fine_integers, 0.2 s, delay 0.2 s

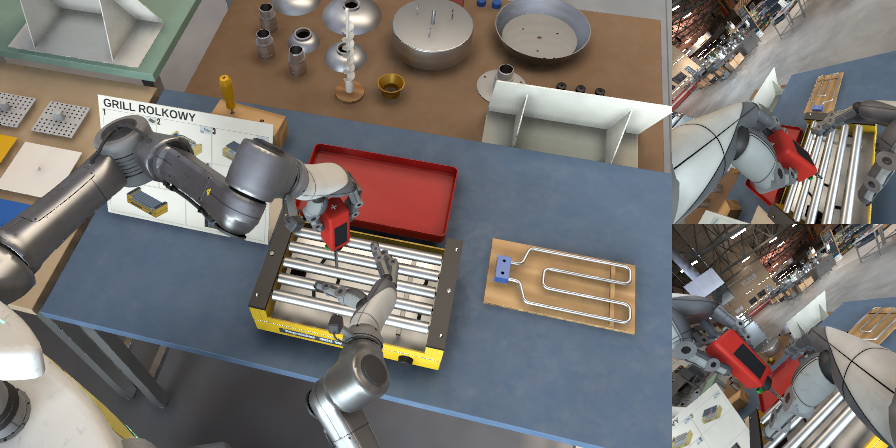R 568 -136 296, 32 88 -34, 94 -35 0, 104, tips 9 -10 133, 25 112 135, 6 113 135, -11 113 131. L 602 -80 362, 0 0 -100, -94 34 0, 36, tips 14 -24 134, 26 -76 135, 7 -76 135, -11 -47 60. Base. Camera 146 -482 1280, 41 36 -84, 61 -79 -4
56791,-13562,29588,-17552,-12192,-12332,10370,875,-1008,13304,2486,11236,13488,648,11277,13531,-1135,11323,13130,60204,-7963,36209,-18069,25680,47,3569,1429,-2435,13376,2594,-7600,13544,664,-7648,13544,-1068,-4706,6021,0,0,0

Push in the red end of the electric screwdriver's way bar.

58040,-8031,27598,-17649,-12150,-12366,10370,877,-993,13308,2491,11221,13493,655,11266,13535,-1140,11305,13136,60264,-7876,36277,-18075,25689,40,2084,1479,-6038,12079,2378,-5798,13043,616,-5799,12842,-1106,-4643,6031,-6,6,-3
